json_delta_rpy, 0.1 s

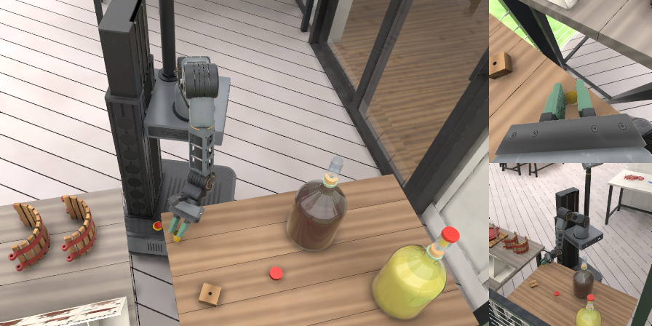R 74 -479 777, -32 -74 -59, -92 40 0, 21. Base. Camera 231 -1204 2057, 2 63 -78, 99 7 9

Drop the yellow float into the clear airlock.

{"arm": {"position": {"x": 8.1, "y": 1.9, "z": 15.9}, "rotation": {"roll": 0.0, "pitch": 0.5, "yaw": 0.9}, "grip": 0.19}}
